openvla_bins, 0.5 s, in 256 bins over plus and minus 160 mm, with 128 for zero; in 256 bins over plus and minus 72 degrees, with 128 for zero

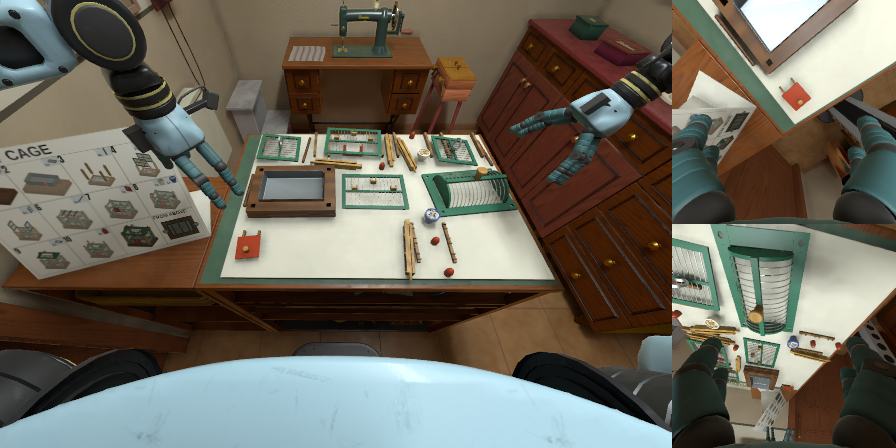R 441 -155 492, -45 48 75, 18 87 -45, 112, tips 19 -72 128, 19 72 128, -19 72 128, -19 -72 128. L -246 -84 414, -1 55 83, 80 51 -33, 112, tips 19 80 123, 19 -79 123, -19 -79 123, -19 79 123. Base. Head 0 57. Camera 540, 0 -54 -84

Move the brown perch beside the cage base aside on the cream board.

128 128 128 128 128 128 255 128 128 128 128 128 128 128 128 128 128 128 128 113 98 211 128 155 171 255 128 128 128 128 128 128 128 128 128 128 128 128 128 128 128 128 128
